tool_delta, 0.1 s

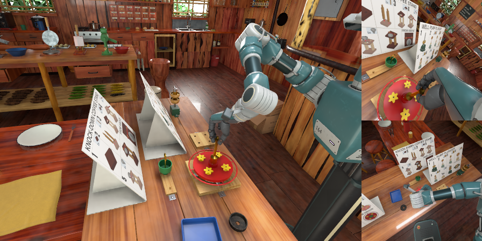R 147 410 544, -1 100 -2, -59 1 81, 8, tips 14 35 124, 24 56 126, 6 60 126, -10 41 57, -22 41 52. Base. Camera 593, 2 52 85, 100 -4 0

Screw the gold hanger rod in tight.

R500500500500499557492t504514495i499495498m500491496r500500500l501500500 B500500500
